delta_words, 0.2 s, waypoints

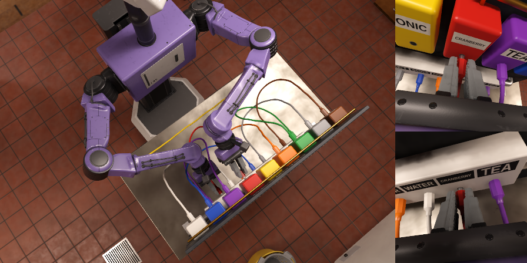R 77 1234 26, 51 58 -64, -80 4 -60, 15. L 148 1069 84, 43 58 -70, -79 -14 -60, 15. Base. Camera 1345, -1 98 21, 100 1 0

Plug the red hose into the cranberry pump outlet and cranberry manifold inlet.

R right 3 down 1 near 5 tipaway 0 close 15 L right 4 down 1 near 6 tipaway 0 close 15 B501500500
